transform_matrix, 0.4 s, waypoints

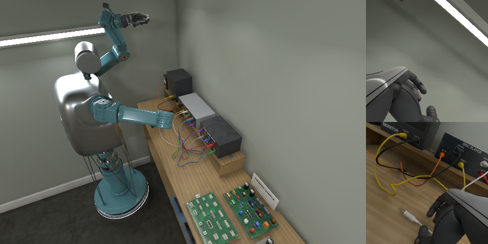R 391 -110 847, 7 27 -96, 97 -26 0, 12, tips 18 28 107, 17 66 108, 6 44 74. L 389 -146 1545, 15 -97 -17, -98 -13 -13, 18, tips 17 -24 107, 17 -70 108, 7 -43 74. Base. Camera -25 -1127 1743, 42 66 -62, 83 -56 -4
right matrix: 0.245 0.967 0.073 0.391 0.928 -0.255 0.271 -0.110 0.281 0.002 -0.960 0.847; gripper: 0.012; thumb: 0.018 0.028 0.107; index: 0.017 0.066 0.108; middle: 0.006 0.044 0.074
left matrix: -0.105 -0.983 0.153 0.389 -0.191 -0.131 -0.973 -0.146 0.976 -0.131 -0.174 1.545; gripper: 0.018; thumb: 0.017 -0.024 0.107; index: 0.017 -0.070 0.108; middle: 0.007 -0.043 0.074
base: 0.000 0.000 0.000

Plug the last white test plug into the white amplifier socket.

right matrix: 0.243 0.967 0.075 0.389 0.926 -0.254 0.278 -0.081 0.288 0.001 -0.958 0.846; middle: 0.006 0.044 0.073
left matrix: -0.103 -0.983 0.152 0.389 -0.197 -0.130 -0.972 -0.146 0.975 -0.130 -0.180 1.545; gripper: 0.019; middle: 0.007 -0.044 0.074
